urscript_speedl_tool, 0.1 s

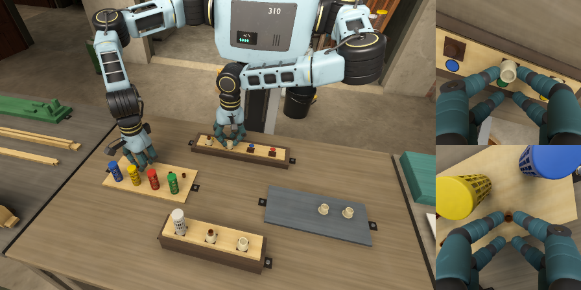R -238 570 516, 0 100 0, -80 0 60, 9, tips 19 -12 131, 19 13 131, -19 11 131, -19 -11 131. L 32 555 607, 0 100 0, -99 0 -10, 16, tips 19 16 131, 19 -16 131, -19 -13 131, -19 13 130. Base. Camera 598, -1 69 72, 100 1 0

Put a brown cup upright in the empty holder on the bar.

speedl(in_tool([-0.004, 0.003, -0.034, 0.00, 0.00, 0.00]), a=5) # right
rq_move(255) # right
set_thumb([0.000, 0.000, 0.000]) # right
set_index([0.000, 0.000, 0.000]) # right
set_middle([0.000, 0.000, 0.000]) # right
set_ring([0.000, 0.000, 0.000]) # right
speedl(in_tool([0.000, 0.000, 0.000, 0.00, 0.00, 0.00]), a=5) # left
rq_move(253) # left
set_thumb([0.000, 0.000, 0.000]) # left
set_index([0.000, 0.000, 0.000]) # left
set_middle([0.000, 0.000, 0.000]) # left
set_ring([0.000, 0.000, 0.000]) # left
set_base([0.000, 0.000, 0.00])
